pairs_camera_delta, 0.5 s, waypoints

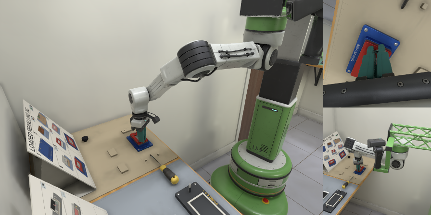R -94 150 970, 3 88 47, -34 45 -82, 8. Base. Camera 630, -3 -88 -47

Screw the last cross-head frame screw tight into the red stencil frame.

position x=+0 y=+0 z=+0 rotation rx=+0.3 ry=+9.5 rz=+5.1 grip=+15 | base forward=+0 left=+0 turn_left=+0.0
